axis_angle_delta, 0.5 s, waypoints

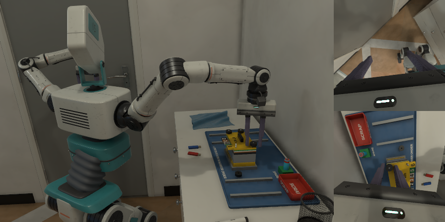R 196 -665 117, 0 0 -100, -25 97 0, 34. L 334 338 157, 0 0 -100, 0 -100 0, 128. Base. Camera -716 -867 610, 79 50 -37, 52 -85 -6

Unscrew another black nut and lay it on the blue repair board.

right position: 0.0 0.0 0.0; rotation: 0.00 0.00 -1.00 10.0; gripper: 1.8
left position: 0.0 0.0 0.0
base: 0.0 0.0 0.0
